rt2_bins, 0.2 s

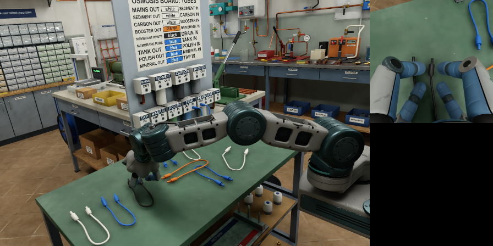R 595 455 58, 60 -25 -76, -76 -46 -45, 34, tips 0 -27 157, 27 0 157, 0 26 158, -27 0 157. Base. Camera -134 903 538, 69 -64 -34, -70 -71 -8

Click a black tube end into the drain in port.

0 134 127 112 129 126 130 213 128 130 128 126 128 128 128 127 128 130 128 128 128 128 128
